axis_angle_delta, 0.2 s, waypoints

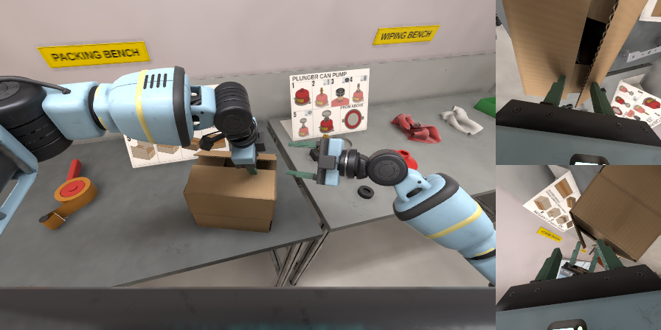R 470 -121 238, 45 84 -30, -65 7 -76, 65. L 469 -17 228, 29 -22 -93, 95 -7 31, 47. Base. Head 0 45. Camera 87 -1 596, 71 0 -71, 0 -100 0

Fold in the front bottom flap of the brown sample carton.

right position: -0.1 -4.7 1.7; rotation: 0.02 0.85 -0.53 29.3; gripper: 11.0
left position: -0.2 0.0 -3.0; rotation: 0.09 1.00 0.03 17.8; gripper: 4.6
base: 0.0 0.0 0.0
head: 0.0 -1.0
